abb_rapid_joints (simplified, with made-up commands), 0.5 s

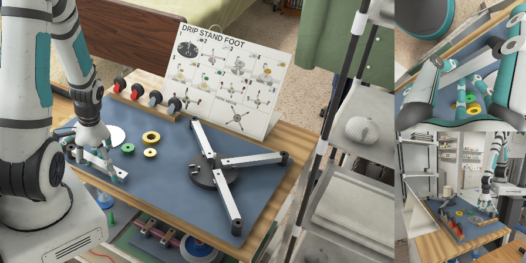R joints -47 21 138 9 19 14, 291 265 44, -2 6 -100, 91 42 1, 20, tips 0 -19 146, 108 -35 133, 8 15 145, -7 15 144, -108 -35 133. Torso joints 696. Base. Camera -55 -645 908, 49 61 -62, 80 -60 5
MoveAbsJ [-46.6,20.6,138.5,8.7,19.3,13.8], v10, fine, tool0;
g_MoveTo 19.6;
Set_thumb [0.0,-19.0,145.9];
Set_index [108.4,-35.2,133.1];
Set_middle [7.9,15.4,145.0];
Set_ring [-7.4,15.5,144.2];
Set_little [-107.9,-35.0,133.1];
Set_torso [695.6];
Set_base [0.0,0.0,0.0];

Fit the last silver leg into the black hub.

MoveAbsJ [-32.7,15.7,137.7,1.5,26.2,-12.0], v200, fine, tool0;
g_MoveTo 4.6;
Set_thumb [0.0,17.1,115.9];
Set_index [97.8,-31.7,140.8];
Set_middle [-4.4,-13.4,122.9];
Set_ring [3.2,-11.0,125.1];
Set_little [-97.1,-31.4,141.2];
